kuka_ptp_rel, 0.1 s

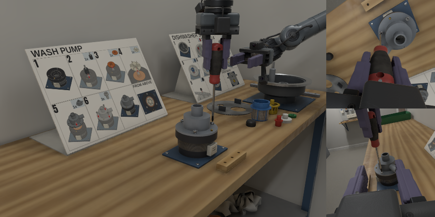R joints 54 71 -88 103 -6 56 51, 415 -186 217, 0 100 -6, 100 0 0, 46. L joints 120 6 -119 109 -56 20 -28, 399 -2 237, 0 0 -100, 65 76 0, 33. Torso joints 586. Base. Camera -4 689 374, 61 -73 -31, -77 -64 0

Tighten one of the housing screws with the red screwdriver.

L: PTP_REL {A1 -1.42, A2 0.60, A3 1.57, A4 -0.28, A5 -2.15, A6 -0.59, A7 11.43}
L: GRIP(0.0)
